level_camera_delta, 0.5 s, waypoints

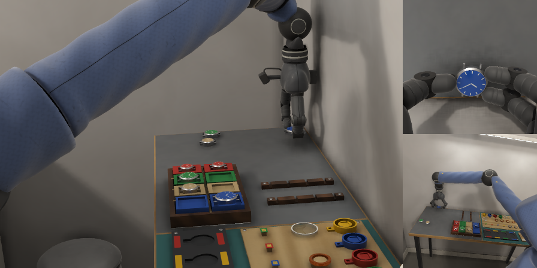R 202 518 1539, 0 100 1, 0 -1 100, 33, tips 0 -29 158, 15 27 160, -15 27 160. Base. Camera 550, -1 32 95, 100 5 0

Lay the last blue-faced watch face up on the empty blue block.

R436459397500498501485t500505498i500496499m500496499 B500500500
